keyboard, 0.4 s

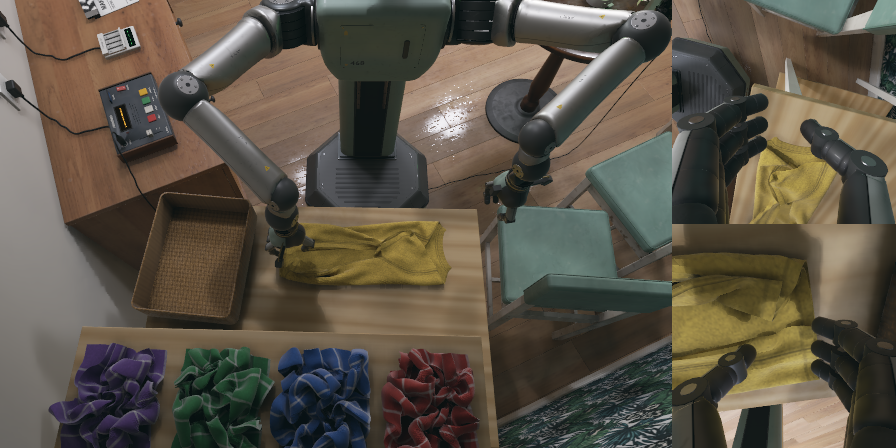R -154 1206 424, -2 100 1, -99 -2 12, 51, tips 0 -36 145, 23 33 146, 0 33 146, -23 33 146. L 400 1127 501, 0 100 1, 15 1 -99, 30, tips 0 25 145, 23 -23 147, 0 -23 146, -23 -23 146. Base. Camera 2008, -2 93 38, 100 3 0

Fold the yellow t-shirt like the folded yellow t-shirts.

R> d1 r6 s11 i2 e14 x4 thumb 0 1 1 ring 0 -1 1
